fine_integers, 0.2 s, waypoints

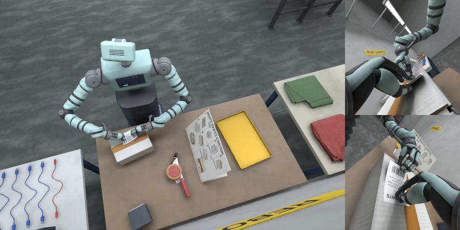R 421 -143 126, 4 17 -98, 24 95 18, 0, tips 11 45 101, 19 42 104, 2 39 103. L 400 -60 142, 7 -72 -69, -21 67 -71, 14, tips 12 -25 104, 18 -52 105, 3 -52 104. Base. Camera 952 133 1480, -43 7 -90, 21 98 -2
42067,-14251,12559,3884,30844,2760,0,1135,4500,10105,1860,4205,10388,230,3864,10332,40025,-6034,14167,3527,-28547,12232,1419,1236,-2530,10394,1798,-5202,10462,342,-5217,10418,0,0,0

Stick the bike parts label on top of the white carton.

42149,-14324,12460,3889,30852,2750,0,1135,4000,10205,1860,4405,10588,330,4064,10532,40071,-6044,14149,3529,-28543,12228,2528,1236,-1730,10394,1794,-5535,10538,342,-5617,10518,-4,11,2
